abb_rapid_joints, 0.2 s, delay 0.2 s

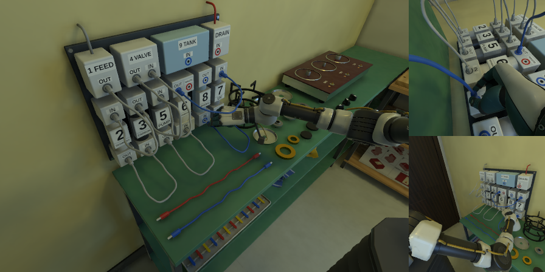R joints 11 50 72 116 -25 -108, 569 -535 897, 74 -26 -62, 62 61 50, 3, tips 15 35 124, 16 60 126, 7 45 62, -10 42 56, -22 42 51. Torso joints 374. Base. Camera 436 169 1481, 17 -72 -67, -97 -24 1
MoveAbsJ [11.5,50.5,71.6,115.9,-25.1,-107.9], vmax, fine, tool0;
g_MoveTo 3.0;
Set_thumb [14.9,34.6,124.0];
Set_index [16.1,60.1,125.6];
Set_middle [6.9,45.0,62.4];
Set_ring [-9.9,42.2,56.2];
Set_little [-21.8,41.7,50.8];
Set_torso [374.1];
Set_base [0.0,0.0,0.0];

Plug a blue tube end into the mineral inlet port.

MoveAbsJ [14.9,49.0,68.2,112.7,-27.1,-107.1], vmax, fine, tool0;
g_MoveTo 0.5;
Set_thumb [16.0,49.2,119.2];
Set_index [18.4,44.1,119.9];
Set_ring [-10.0,42.4,56.1];
Set_little [-21.5,41.7,50.7];
